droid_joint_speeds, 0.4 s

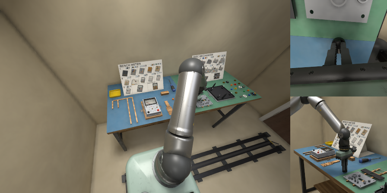R joints 25 49 -29 94 31 45 13, 436 -398 36, 0 0 -100, -99 -16 0, 9. Torso joints 519. Base. Head -14 48. Camera 9 131 728, 64 -16 -75, -24 -97 0

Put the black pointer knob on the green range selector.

[-0.37, -0.37, -0.26, 0.28, -0.04, 0.14, 0.62, 1.00, 0.000, 0.000, 0.000, 0.000, 0.00, 0.00]
